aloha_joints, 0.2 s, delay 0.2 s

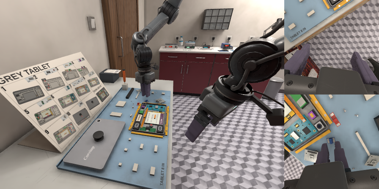R joints 23 31 -71 84 -55 -44 59, 287 -137 55, -6 6 -100, 85 -53 -8, 16. L joints -57 20 -3 122 -24 -46 -12, 110 214 138, 18 -21 -96, -77 -64 0, 94. Torso joints 726. Base. Camera 254 511 395, 7 -88 -47, -100 -8 -1
[-0.999, 0.341, -0.054, 2.129, -0.413, -0.808, -0.202, 0.99, 0.405, 0.539, -1.239, 1.462, -0.960, -0.769, 1.029, 0.17, 0.726, 0.000, 0.000, 0.000]

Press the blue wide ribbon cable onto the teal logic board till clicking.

[-0.998, 0.341, -0.054, 2.129, -0.413, -0.808, -0.202, 0.99, 0.391, 0.497, -1.314, 1.390, -0.802, -0.833, 0.949, 0.17, 0.726, 0.000, 0.000, 0.000]
